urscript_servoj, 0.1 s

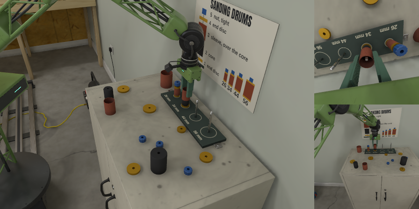R joints -4 49 73 0 58 -29, 1021 76 70, 0 0 -100, -55 83 0, 33. Torso joints 618. Base. Camera 1049 -810 656, -13 80 -59, 98 17 1
servoj([-0.0785, 0.8524, 1.2801, 0.0015, 1.0100, -0.5057])
rq_move(174)
set_torso([0.618])
set_base([0.000, 0.000, 0.0000])

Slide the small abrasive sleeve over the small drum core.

servoj([-0.0785, 0.8672, 1.2968, 0.0014, 0.9771, -0.5057])
rq_move(180)
set_base([0.000, 0.000, 0.0002])
